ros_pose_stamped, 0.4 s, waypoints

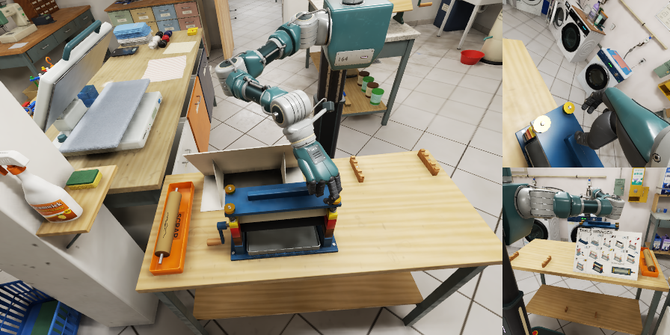R 655 -189 1109, 2 1 -100, 84 54 2, 43, tips 15 18 125, 24 76 125, 6 76 125, -10 40 66, -22 39 59. Base. Camera 1078 -307 1630, -70 -8 -71, -2 99 -10
pose: {position: {x: 0.6555, y: -0.1888, z: 1.1087}, orientation: {x: 0.480, y: 0.877, z: 0.009, w: 0.007}}
gripper: {position: 0.0432}
thumb: {thumb_x: 0.0147, thumb_y: 0.0178, thumb_z: 0.1248}
index: {index_x: 0.0242, index_y: 0.0759, index_z: 0.1253}
middle: {middle_x: 0.0065, middle_y: 0.0762, middle_z: 0.1252}
ring: {ring_x: -0.0101, ring_y: 0.0401, ring_z: 0.0657}
little: {little_x: -0.0217, little_y: 0.0391, little_z: 0.0592}
base: {forward: 0.0000, left: 0.0000, turn_left: 0.000}

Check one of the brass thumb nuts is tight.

pose: {position: {x: 0.6528, y: -0.1488, z: 1.0987}, orientation: {x: 0.242, y: 0.970, z: 0.010, w: 0.003}}
gripper: {position: 0.0429}
little: {little_x: -0.0210, little_y: 0.0382, little_z: 0.0580}
base: {forward: 0.0001, left: 0.0000, turn_left: 0.001}
